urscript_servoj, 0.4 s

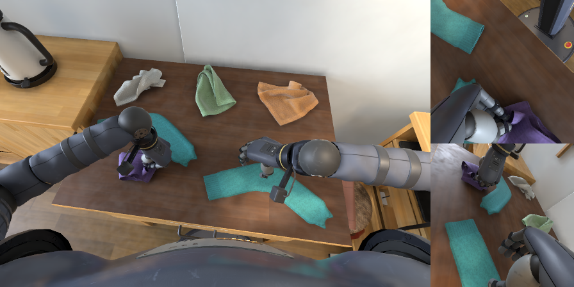R joints 45 59 -85 136 28 -53 39, 336 -110 892, 0 0 -100, 66 75 0, 45, tips 15 17 124, 21 76 125, 4 77 125, -13 77 121, -28 79 110. L joints 30 43 -57 115 49 -92 -41, 370 211 836, 9 57 -82, 13 81 58, 0, tips 15 -39 125, 21 -51 126, 2 -48 126, -13 -47 122, -28 -49 109. Torso joints 765. Base. Head 0 62. Camera 115 0 1457, 47 0 -88, 0 -100 0
servoj([0.7918, 1.0260, -1.4895, 2.3793, 0.4824, -0.9188, 0.6721]) # right
rq_move(136) # right
set_thumb([0.015, 0.017, 0.124]) # right
set_index([0.021, 0.076, 0.125]) # right
set_middle([0.004, 0.077, 0.125]) # right
set_ring([-0.013, 0.077, 0.121]) # right
set_little([-0.028, 0.079, 0.110]) # right
servoj([0.5174, 0.7493, -1.0006, 2.0090, 0.8521, -1.6088, -0.7125]) # left
rq_move(255) # left
set_thumb([0.015, -0.039, 0.125]) # left
set_index([0.021, -0.051, 0.126]) # left
set_middle([0.002, -0.048, 0.126]) # left
set_ring([-0.013, -0.047, 0.122]) # left
set_little([-0.028, -0.049, 0.109]) # left
set_torso([0.765])
set_base([0.000, 0.000, 0.0000])
set_head([0.0004, 1.0821])

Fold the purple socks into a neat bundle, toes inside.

set_middle([0.004, 0.076, 0.125]) # right
set_little([-0.027, 0.079, 0.110]) # right
servoj([0.5191, 0.7445, -1.0019, 2.0073, 0.8512, -1.6107, -0.7106]) # left
set_thumb([0.017, -0.056, 0.116]) # left
set_index([0.020, -0.045, 0.122]) # left
set_middle([0.004, -0.049, 0.123]) # left
set_ring([-0.013, -0.056, 0.122]) # left
set_little([-0.029, -0.058, 0.110]) # left
